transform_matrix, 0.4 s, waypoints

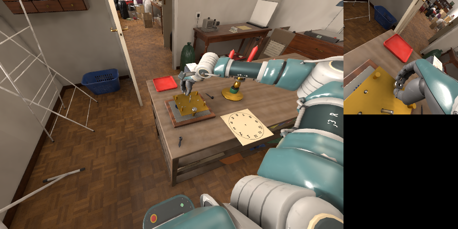R 580 -279 937, -1 0 -100, 100 10 -1, 17, tips 15 30 124, 24 62 125, 6 62 125, -10 43 56, -22 42 50. Base. Head -20 50. Camera 125 -31 1353, 60 -22 -77, -34 -94 0
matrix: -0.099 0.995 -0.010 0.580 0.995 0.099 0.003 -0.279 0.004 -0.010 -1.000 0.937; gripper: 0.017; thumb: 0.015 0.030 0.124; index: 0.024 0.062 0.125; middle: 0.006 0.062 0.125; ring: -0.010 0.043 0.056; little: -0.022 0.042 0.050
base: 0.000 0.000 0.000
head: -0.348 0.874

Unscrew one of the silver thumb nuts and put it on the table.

matrix: -0.099 0.995 -0.010 0.579 0.995 0.099 0.003 -0.280 0.004 -0.010 -1.000 0.955; gripper: 0.002; thumb: 0.016 0.041 0.121; index: 0.023 0.057 0.123; middle: 0.006 0.056 0.123; ring: -0.011 0.042 0.056
